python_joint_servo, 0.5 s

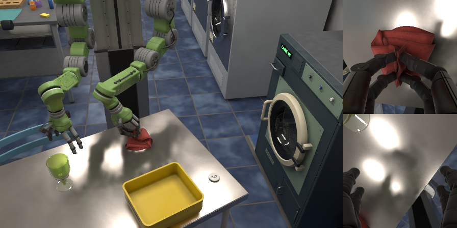R joints 14 -25 81 52 128 137 -111, 459 -294 100, 0 0 -100, -71 -70 0, 126, tips 18 -72 147, 18 72 146, -18 72 147, -18 -72 147. L joints -44 -13 74 33 106 138 -111, 409 2 55, 6 42 -90, -13 -89 -43, 2, tips 19 6 146, 18 -12 147, -18 -11 147, -18 7 145. Torso joints 677. Base. Camera 1521 -62 1016, -77 17 -61, 21 98 0
right.servo_j([0.249, -0.440, 1.407, 0.909, 2.236, 2.394, -1.937])
right.gripper.move(0.126)
right.move_thumb(0.018, -0.072, 0.147)
right.move_index(0.018, 0.072, 0.146)
right.move_middle(-0.018, 0.072, 0.147)
right.move_ring(-0.018, -0.072, 0.147)
left.servo_j([-0.767, -0.221, 1.287, 0.571, 1.848, 2.417, -1.942])
left.gripper.move(0.002)
left.move_thumb(0.019, 0.006, 0.146)
left.move_index(0.018, -0.012, 0.147)
left.move_middle(-0.018, -0.011, 0.147)
left.move_ring(-0.018, 0.007, 0.145)
torso.move(0.677)
base.move(0.000, 0.000, 0.000)

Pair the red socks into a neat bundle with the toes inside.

right.servo_j([0.251, -0.440, 1.407, 0.908, 2.236, 2.394, -1.939])
left.servo_j([-0.769, -0.224, 1.305, 0.565, 1.835, 2.431, -1.953])
left.gripper.move(0.021)
left.move_thumb(0.018, 0.018, 0.147)
left.move_index(0.018, -0.018, 0.146)
left.move_middle(-0.018, -0.018, 0.147)
left.move_ring(-0.018, 0.019, 0.147)
